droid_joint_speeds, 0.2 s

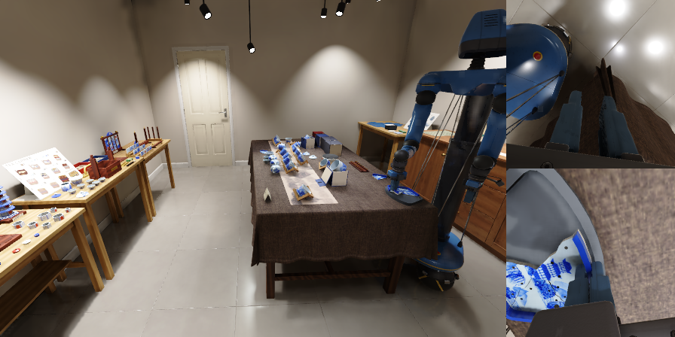R joints -28 24 76 0 -99 -41, 522 16 837, 0 0 -100, 93 -36 0, 6. L joints 21 -17 127 0 -110 -98, 305 300 857, 0 0 -100, 98 21 0, 22. Torso joints 700. Base. Camera 1797 914 1504, -31 -88 -37, -94 34 -3

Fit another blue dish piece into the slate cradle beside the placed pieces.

[0.00, -0.02, 0.03, 0.01, 0.01, 0.06, 1.00, 0.00, 0.00, 0.00, 0.00, 0.00, 0.00, 0.76, 0.000, 0.000, 0.000, 0.00]
